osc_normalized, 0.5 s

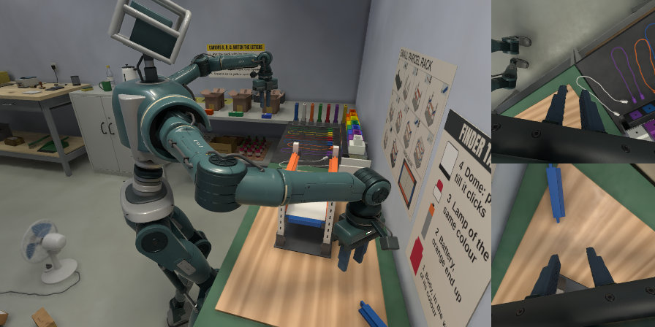R 348 -596 142, -2 3 -100, -100 -9 1, 41. L 550 228 302, 1 0 -100, 100 5 1, 21. Base. Camera -61 -939 645, 35 82 -45, 91 -41 -3

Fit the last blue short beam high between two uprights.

[0.117, -0.436, -0.422, -0.049, -0.010, -0.201, 0.26, 0.000, 0.000, 0.000, 0.000, 0.000, 0.000, 0.62, 0.000, 0.000, 0.000]
